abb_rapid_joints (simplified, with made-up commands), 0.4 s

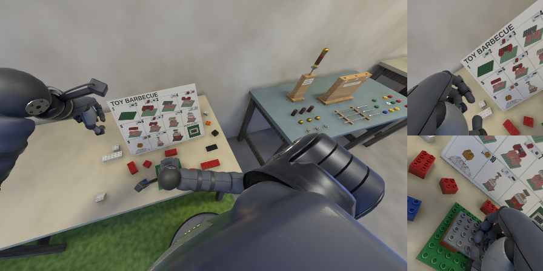R joints 8 14 -51 117 -18 -95 64, 403 -60 34, 0 0 -100, 97 -26 0, 0, tips 18 35 106, 19 58 107, 6 43 74, -10 40 66, -22 39 59. L joints 70 22 -52 112 47 -104 52, 522 40 338, 0 0 -100, -97 26 0, 12, tips 18 -28 106, 17 -66 108, 6 -44 74, -10 -40 66, -22 -39 59. Torso joints 699. Base. Head -37 53. Camera 110 -44 662, 48 -36 -80, -60 -80 0
T_ROB_R: MoveAbsJ [8.0,14.4,-50.6,116.8,-18.3,-95.2,63.5], v10, fine, tool0;
T_ROB_R: g_MoveTo 0.5;
T_ROB_R: Set_thumb [17.7,35.2,105.9];
T_ROB_R: Set_index [18.7,58.1,107.5];
T_ROB_R: Set_middle [6.5,43.2,73.7];
T_ROB_R: Set_ring [-9.6,40.2,65.6];
T_ROB_R: Set_little [-21.5,38.9,59.2];
T_ROB_L: MoveAbsJ [69.7,22.2,-52.2,112.3,47.3,-104.1,51.7], v10, fine, tool0;
T_ROB_L: g_MoveTo 11.7;
T_ROB_L: Set_thumb [17.6,-28.3,105.8];
T_ROB_L: Set_index [17.3,-66.3,107.9];
T_ROB_L: Set_middle [6.3,-43.6,73.7];
T_ROB_L: Set_ring [-9.6,-40.1,65.9];
T_ROB_L: Set_little [-21.6,-39.0,59.2];
Set_torso [699.4];
Set_base [0.0,0.0,0.0];
Set_head [-36.7,53.0];

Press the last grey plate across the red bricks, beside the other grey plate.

T_ROB_R: MoveAbsJ [7.2,14.8,-50.5,114.8,-18.3,-92.9,64.3], v30, fine, tool0;
T_ROB_R: g_MoveTo 0.8;
T_ROB_R: Set_thumb [17.7,35.3,106.3];
T_ROB_R: Set_index [18.8,58.7,107.7];
T_ROB_R: Set_middle [6.5,43.2,74.0];
T_ROB_R: Set_ring [-9.7,40.2,65.9];
T_ROB_R: Set_little [-21.4,38.9,59.5];
T_ROB_L: MoveAbsJ [69.7,22.1,-52.2,111.9,47.3,-103.9,51.5], v10, fine, tool0;
T_ROB_L: g_MoveTo 12.0;
T_ROB_L: Set_thumb [17.6,-28.7,105.4];
T_ROB_L: Set_index [17.1,-66.2,107.9];
T_ROB_L: Set_middle [6.3,-43.7,73.6];
T_ROB_L: Set_ring [-9.6,-40.1,65.8];
T_ROB_L: Set_little [-21.3,-39.1,59.0];
Set_head [-36.5,53.0];
